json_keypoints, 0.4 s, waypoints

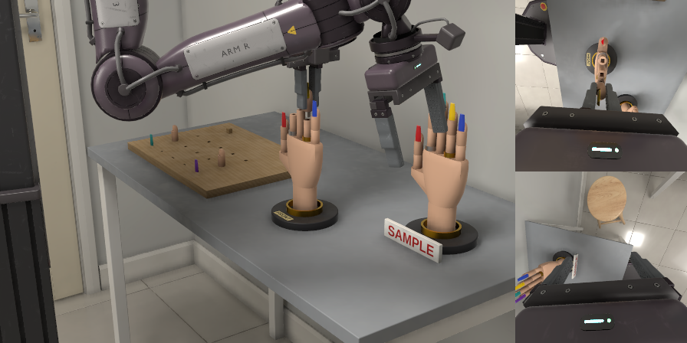R 449 -367 1024, 23 -8 -97, -85 -51 -16, 110. L 439 22 988, 0 1 -100, 97 24 0, 16. Base. Camera -64 -1261 1346, 28 90 -34, 95 -31 -2
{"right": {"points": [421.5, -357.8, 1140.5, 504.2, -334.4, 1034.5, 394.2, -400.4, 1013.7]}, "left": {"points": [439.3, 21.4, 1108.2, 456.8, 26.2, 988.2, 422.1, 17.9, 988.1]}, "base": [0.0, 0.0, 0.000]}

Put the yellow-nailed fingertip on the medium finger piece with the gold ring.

{"left": {"points": [438.7, 21.3, 1100.4, 448.7, 24.3, 980.4, 429.3, 19.5, 980.4]}}
